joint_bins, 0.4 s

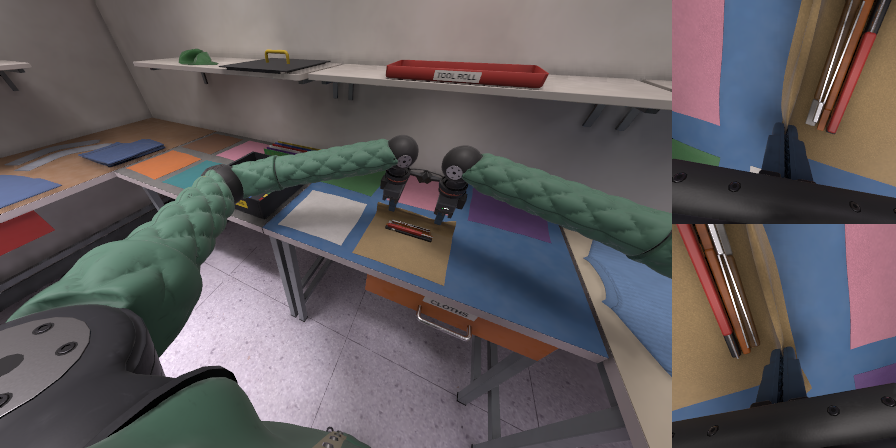R joints 81 33 -82 106 73 -93 -15, 769 -39 811, 18 -1 -98, 98 -4 18, 2. L joints 74 38 -73 108 70 -96 -27, 776 111 814, 18 -1 -98, -98 5 -18, 2. Torso joints 500. Base. Camera 141 35 1267, 69 31 -66, 41 -91 0

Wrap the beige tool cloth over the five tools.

128 133 124 150 100 132 144 0 126 136 127 149 104 137 140 12 128 128 128 128
